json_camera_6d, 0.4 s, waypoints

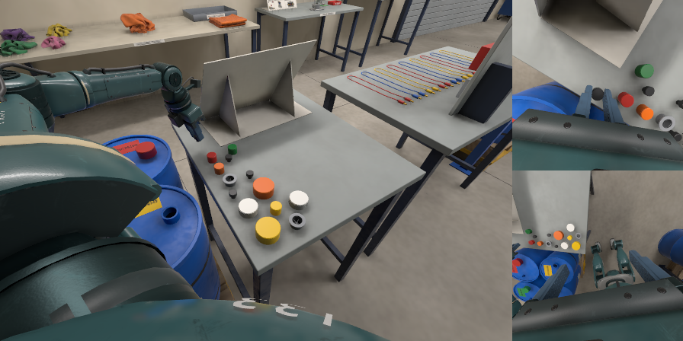R 212 -156 186, 0 72 69, 77 45 -46, 110. L -190 -115 741, 16 56 81, 78 44 -45, 21. Base. Head 40 44. Camera 494, 0 -72 -69
{"right": {"position": [0.212, -0.156, 0.186], "rotation": [0.642, -0.532, 0.551, 0.766, 0.446, -0.462], "gripper": 0.110}, "left": {"position": [-0.190, -0.115, 0.741], "rotation": [0.611, -0.702, 0.366, 0.775, 0.438, -0.455], "gripper": 0.021}, "base": [0.000, 0.000, 0.000], "head": [0.698, 0.767]}

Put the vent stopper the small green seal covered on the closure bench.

{"right": {"position": [0.211, -0.157, 0.185], "rotation": [0.643, -0.532, 0.551, 0.766, 0.446, -0.462], "gripper": 0.110}, "left": {"position": [-0.183, -0.087, 0.767], "rotation": [0.614, -0.702, 0.360, 0.772, 0.439, -0.460], "gripper": 0.001}, "base": [0.000, 0.000, 0.001], "head": [0.697, 0.767]}
